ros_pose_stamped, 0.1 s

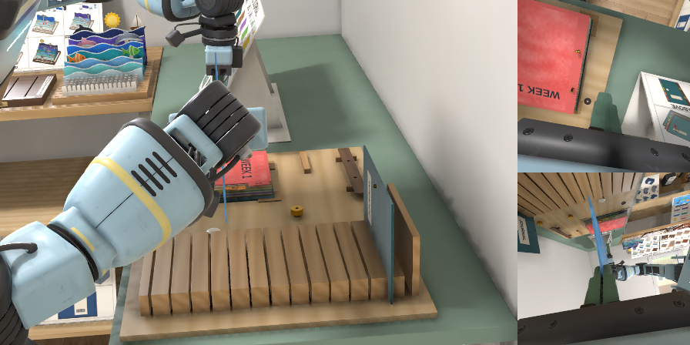R 439 -155 247, 0 92 -40, -100 0 0, 1. L 435 379 119, -9 0 -100, 0 100 0, 0. Base. Camera 446 -1199 628, 4 92 -38, 100 -6 -5
right_pose: {position: {x: 0.4390, y: -0.1551, z: 0.2472}, orientation: {x: -0.591, y: 0.593, z: 0.385, w: 0.388}}
right_gripper: {position: 0.0012}
left_pose: {position: {x: 0.4353, y: 0.3792, z: 0.1188}, orientation: {x: 0.000, y: -0.999, z: 0.002, w: 0.046}}
left_gripper: {position: 0.0000}
base: {forward: 0.0000, left: 0.0000, turn_left: 0.000}

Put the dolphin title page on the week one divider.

right_pose: {position: {x: 0.4393, y: -0.1374, z: 0.2883}, orientation: {x: -0.555, y: 0.560, z: 0.436, w: 0.433}}
right_gripper: {position: 0.0002}
left_pose: {position: {x: 0.4352, y: 0.3790, z: 0.1187}, orientation: {x: 0.000, y: -0.999, z: 0.002, w: 0.045}}
left_gripper: {position: 0.0003}
base: {forward: 0.0000, left: -0.0001, turn_left: 0.000}
